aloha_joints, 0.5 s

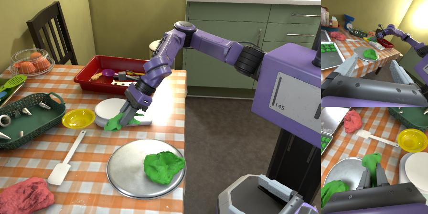R joints 125 75 61 114 45 79 35, 575 -375 112, 62 -16 -77, -25 -97 0, 17. L joints 129 37 28 84 64 -82 98, 565 115 190, -2 -99 -13, -98 0 18, 94. Torso joints 554. Camera 969 287 712, -53 -62 -58, -76 64 1
[2.257, 0.639, 0.491, 1.466, 1.114, -1.431, 1.715, 1.00, 2.180, 1.306, 1.056, 1.986, 0.780, 1.382, 0.616, 0.18, 0.554]

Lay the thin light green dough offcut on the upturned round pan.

[2.258, 0.639, 0.491, 1.466, 1.114, -1.431, 1.717, 1.00, 2.073, 1.249, 1.135, 1.932, 1.046, 1.127, 0.316, 0.17, 0.553]
